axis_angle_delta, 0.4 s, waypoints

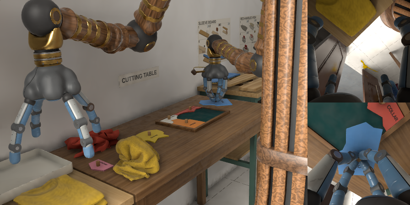R 499 -514 81, 0 0 -100, 3 -100 0, 8, tips 0 -13 179, 13 0 179, 0 14 179, -14 0 179. L 302 515 242, 0 0 -100, 0 -100 0, 195, tips 0 110 179, 110 0 179, 0 -110 179, -110 0 179. Base. Camera -351 898 514, 65 -72 -26, -75 -66 -6

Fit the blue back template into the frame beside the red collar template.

right position: 0.9 1.5 -0.4; rotation: 0.00 0.01 -1.00 16.7; gripper: 0.0; thumb: 0.0 1.4 -0.8; index: -2.0 0.0 -1.2; middle: -0.1 -2.1 -1.3; ring: 2.1 -0.1 -1.3
left position: 0.0 0.0 0.0; rotation: -0.98 -0.18 -0.01 0.1
base: 0.0 0.0 0.0
